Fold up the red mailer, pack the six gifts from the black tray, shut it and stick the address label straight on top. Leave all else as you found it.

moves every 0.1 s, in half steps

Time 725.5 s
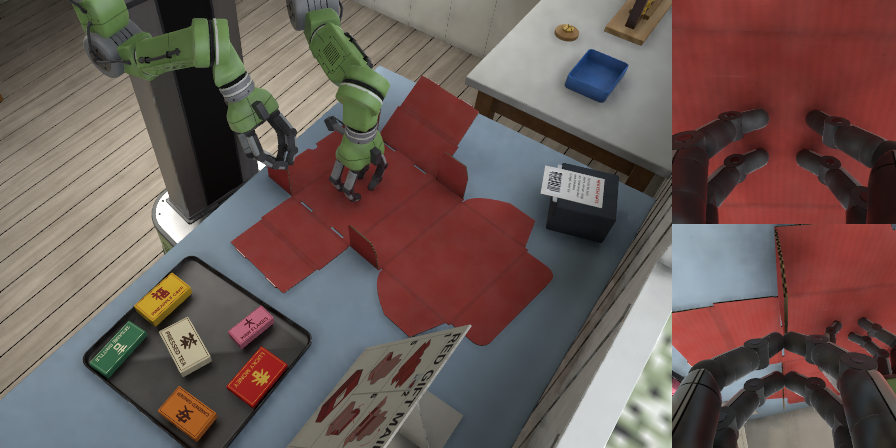C553 R475721449544586473571486569000t518494646i518507646m482507646r482494646e390700505 L512744454501600500572499569027t518524645i518481644m482480644r482518644e487687527

R538496460500502500500t500502498 Li500496501m500497501r500505501
R541502458 Lt500501502i500495502m500496502
R540508460t500502499 Lt500502502m500495502r500505502
R538514462 Li500494502r500505502
R536522463 Lm500494502
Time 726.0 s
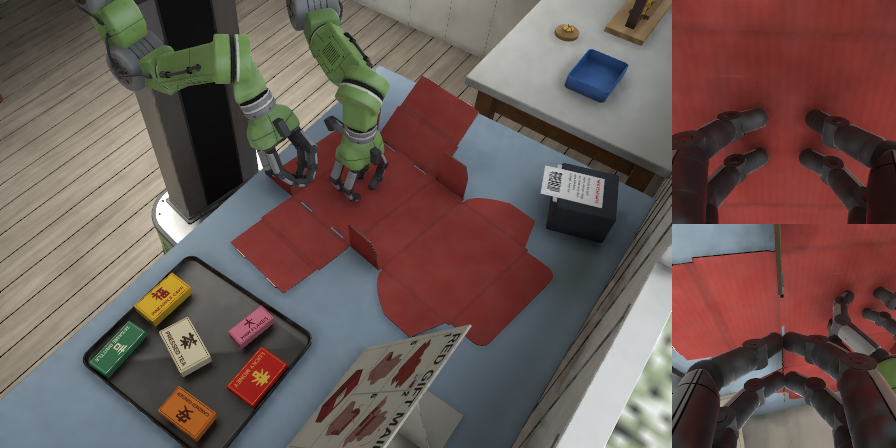C553 R484722439543586473571486568000t518493646i518506646m482507646r482494646e402701497 L512744454501600500572499569028t518524645i518480645m482480645r482521645e487687526

R535528465 Lt500503501r500505501
R516514483
R487486513
R462468538 L496510507i500494502
R451466552 L496486507t500504502i500493502m500492502r500506502
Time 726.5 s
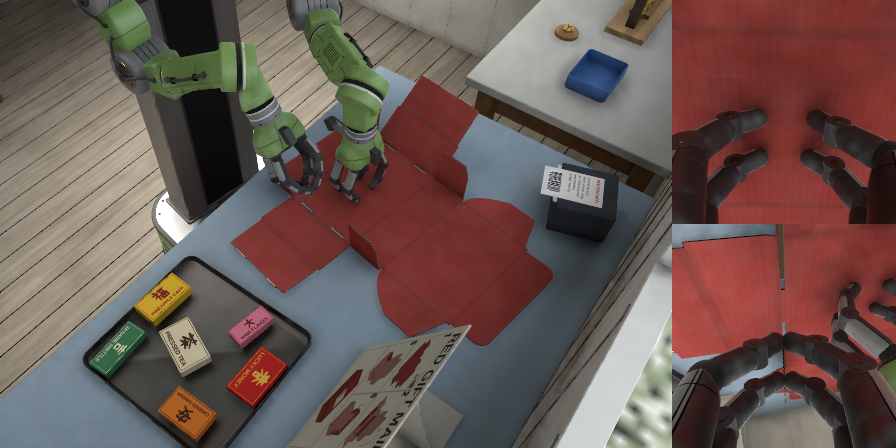C553 R485722438543586473571486568000t518493646i518506646m482507646r482494646e402701497 L511744454501600500572499569030t518525645i518479645m482479645r482523645e487687527

R451468550 L501450504498500501500t500498502i500501502m500501502r500498502
R457466543 L515410499494500499500i500503501m500503501r500497501
R478464532501498504500t500500499i500499499m500499499r500501499 L538398495492500498500t500494500i500505500m500505500r500495500
R511464521504498509500t500490501i500510501m500508501r500492501 L573410489490498498500t500494500i500505500m500506500r500494500
R552476515508498516500t500480501i500521501m500518501r500482501 L603428482488498497500t500494500i500505500r500494500
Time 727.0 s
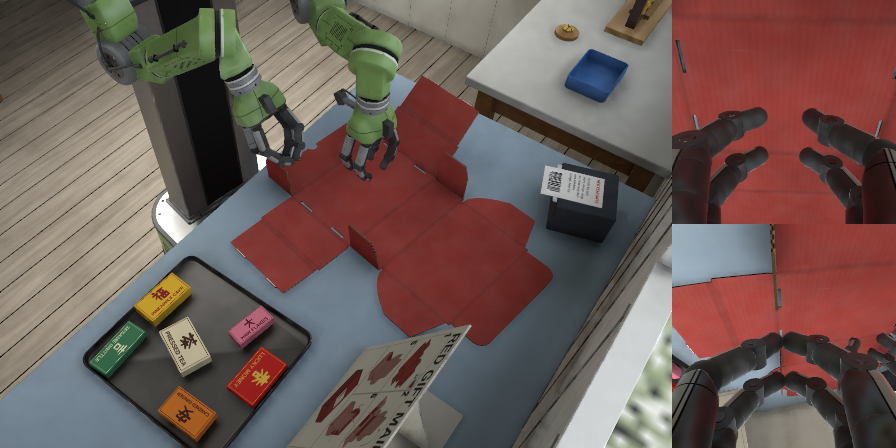C553 R478714447542587474571487569002t518490646i518508646m482508646r482492646e398699500 L519725453501600495572503569024t518520647i518480647m482480647r482521647e490681525

R588494517513500522500t500479501i500523501m500520501r500479501 L618444479489500495500t500494500i500505500m500505500r500495500
R605514523515498524500i500515500r500485500 L623466476487500495500t500494500i500505500m500506500r500494500
R609530526515498524500t500495500 L623492474485498494500t500494500i500505500m500505500r500494500
R598550528517498525500t500500499i500501500r500498500 L622516474485498494500t500494500i500505500m500506500r500494500
R582572528517498525500t500501500 L619532475485500494500t500494500i500505500m500506500r500494500
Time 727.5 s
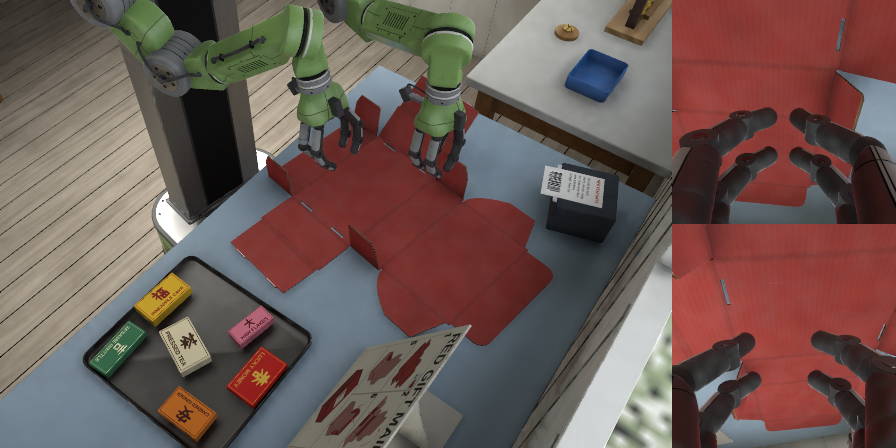C553 R503719452522596486573493568043t518470647i518529647m482528647r482472647e425694487 L550720445504599484572508569007t518511647i518487647m482488647r482512647e505674518

R560584525517498525500t500501500 L610542477485500494500t500494500i500505500m500506500r500494500
R545586519515498524500 L600550485485498494500i500505500m500506500r500494500
R534576514514498520500 L570552498487498495500i500505500
R523562514511498515500t500501500i500499500 L533550516487498495500t500493497i500509496m500509496r500491496
R514540510508498510500 L503538521t500487493i500518491m500518490r500481490
